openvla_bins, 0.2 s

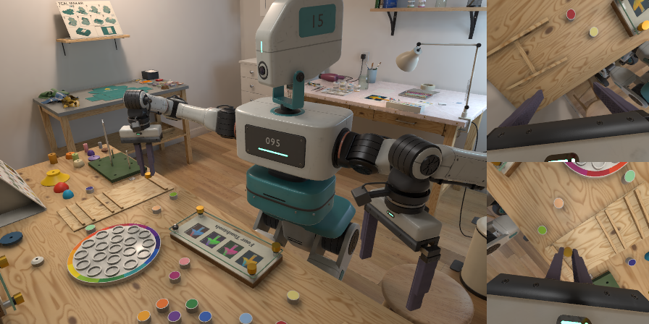R -336 34 1180, 3 90 43, -100 4 -1, 21. L 283 223 659, 2 90 44, -31 -41 86, 128. Base. Camera 617, -3 -90 -43

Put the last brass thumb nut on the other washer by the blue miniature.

129 137 103 128 101 115 24 128 128 128 128 128 128 255 128 128 128
